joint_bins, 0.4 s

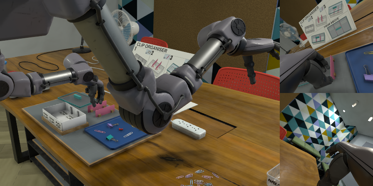R joints 25 0 95 150 55 -160, 691 -244 335, 47 -32 -82, 79 -27 55, 96, tips 15 -12 123, 26 105 124, 5 106 125, -16 106 122, -40 102 103. L joints -3 9 92 -7 -56 29, 464 366 88, 0 -1 -100, -92 -39 1, 21, tips 15 -29 125, 22 -65 125, 5 -65 125, -11 -40 66, -27 -37 60. Torso joints 566. Base. Camera -163 -626 589, 62 70 -37, 75 -66 0

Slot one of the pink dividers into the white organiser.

128 128 128 128 128 128 255 128 128 128 128 128 128 128 128 128 128 128 128 128 128 128 141 115 110 83 112 193 56 128 128 128 128 128 128 128 128 128 128 128 128 128 128 128 128 128 128 128
